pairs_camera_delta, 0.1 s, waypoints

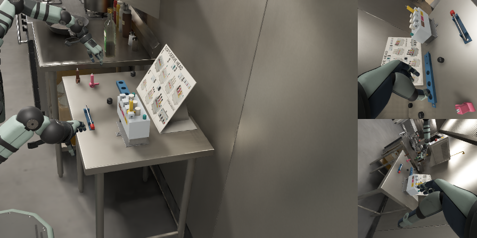R -340 75 1300, 16 64 75, -1 -76 65, 81, tips 13 -10 103, 18 89 104, 3 90 105, -11 90 102. L -415 -289 2006, 6 70 71, -83 -36 42, 27, tips 12 -12 104, 13 -66 105, 6 -37 63, -8 -34 55. Base. Camera 1954, 10 -82 -56

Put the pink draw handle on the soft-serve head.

R: position x=+0 y=+0 z=+0 thumb thumb_x=+0 thumb_y=+0 thumb_z=+0 index index_x=+0 index_y=+0 index_z=+0 ring ring_x=+0 ring_y=+0 ring_z=+0 | L: position x=-19 y=+10 z=+38 rotation rx=+0.5 ry=+11.7 rz=+6.1 grip=+1 thumb thumb_x=+0 thumb_y=+0 thumb_z=+0 index index_x=+0 index_y=+0 index_z=+0 middle middle_x=+0 middle_y=+0 middle_z=+0 ring ring_x=+0 ring_y=-1 ring_z=-1 | base forward=+0 left=+0 turn_left=+0.0
